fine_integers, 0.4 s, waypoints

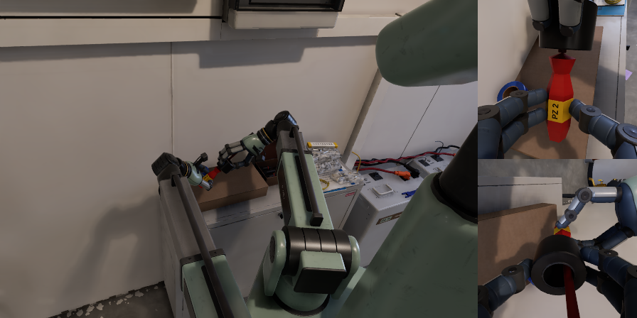R 383 -544 185, 61 39 -69, 49 50 71, 46, tips 0 -32 145, 12 31 146, -12 31 146. L 436 -488 138, -22 -72 -66, -84 49 -24, 21, tips 0 20 145, 12 -19 146, -12 -19 146. Camera 111 293 907, 21 -75 -62, -93 -36 12
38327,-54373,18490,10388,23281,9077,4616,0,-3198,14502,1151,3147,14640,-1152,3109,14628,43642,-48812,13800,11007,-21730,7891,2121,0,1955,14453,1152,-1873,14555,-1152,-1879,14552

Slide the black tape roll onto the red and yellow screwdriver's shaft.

38311,-54382,18533,10387,23279,9077,6918,0,-4816,14520,1152,4785,14646,-1151,4749,14633,43636,-48795,13833,11004,-21726,7894,623,0,-393,13380,1151,-156,13907,-1152,-167,13909
